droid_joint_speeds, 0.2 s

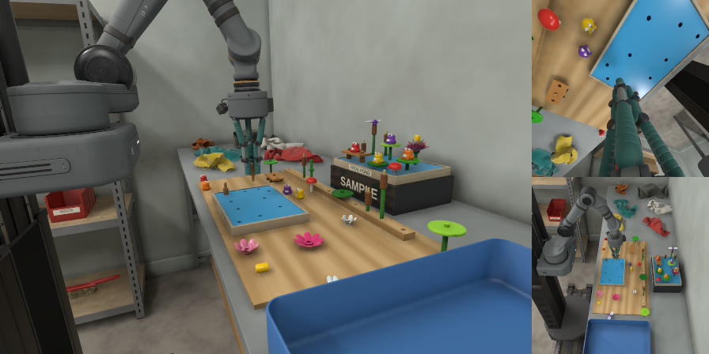R joints -68 69 27 125 -7 32 0, 424 143 94, 1 1 -100, -18 -98 -1, 12. Torso joints 763. Base. Camera 219 -595 279, 30 92 -26, 95 -32 -5

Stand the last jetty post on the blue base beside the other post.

[-0.09, 0.55, -0.27, 0.81, 0.19, -0.63, -0.37, 0.94, 0.000, 0.000, 0.000, 0.00]
